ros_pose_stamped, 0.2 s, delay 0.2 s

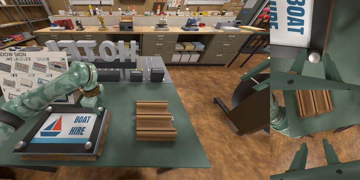R 399 -365 275, 1 44 -90, 100 0 1, 35. L 439 176 71, 1 1 -100, 99 -12 1, 38. Base. Head 0 44. Camera 180 0 451, 72 0 -70, 0 -100 0
right_pose: {position: {x: 0.3993, y: -0.3649, z: 0.2751}, orientation: {x: -0.689, y: -0.688, z: -0.162, w: 0.158}}
right_gripper: {position: 0.0355}
left_pose: {position: {x: 0.4386, y: 0.1763, z: 0.0705}, orientation: {x: -0.749, y: -0.662, z: -0.005, w: 0.000}}
left_gripper: {position: 0.0377}
base: {forward: 0.0000, left: 0.0000, turn_left: 0.000}
head: {pan: 0.001, tilt: 0.768}

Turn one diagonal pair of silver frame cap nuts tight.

right_pose: {position: {x: 0.3993, y: -0.3649, z: 0.2751}, orientation: {x: -0.689, y: -0.688, z: -0.162, w: 0.157}}
left_pose: {position: {x: 0.4384, y: 0.1756, z: 0.1018}, orientation: {x: -0.749, y: -0.662, z: -0.005, w: 0.000}}
base: {forward: 0.0000, left: 0.0001, turn_left: 0.001}
